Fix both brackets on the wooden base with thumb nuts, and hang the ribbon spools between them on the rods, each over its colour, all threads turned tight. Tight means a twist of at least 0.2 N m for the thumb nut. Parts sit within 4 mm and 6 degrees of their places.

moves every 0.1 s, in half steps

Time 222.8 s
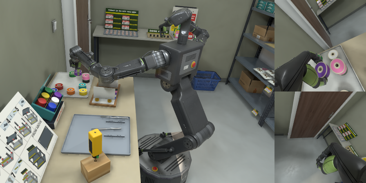C530 R570631733500600500430500571000t514538623i519549625m507544569r490541561l479540555e654617712 L410677613499600500528500404049t515486624i524422625m507422625r490459557l478459552e469643540

L522492500501520498500r499499499l500499498
L516498498501512498500
L508500498
Lm500508499r500498499
hold
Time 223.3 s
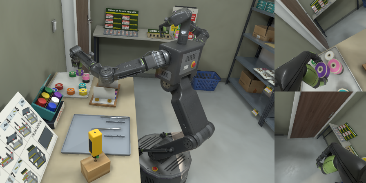C530 R570631733500600500430500571000t514538623i519549625m507544569r490541561l479540555e654617712 L413677613500600500521500402049t515486624i524422625m507422625r490457556l478458551e469643539

hold
hold
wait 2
L523498505
L543500511
L548500510
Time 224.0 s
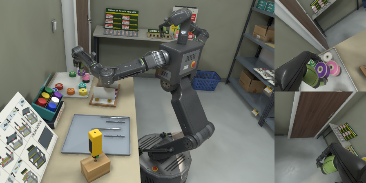C530 R570631733500600500430500571000t514538623i519549625m507544569r490541561l479540555e654617712 L417677614500600500521500402049t515486624i524422625m507422626r490457556l478458551e470643537

L542500508501500498500
L527506506
L514512504e502498494
hold
L501500498
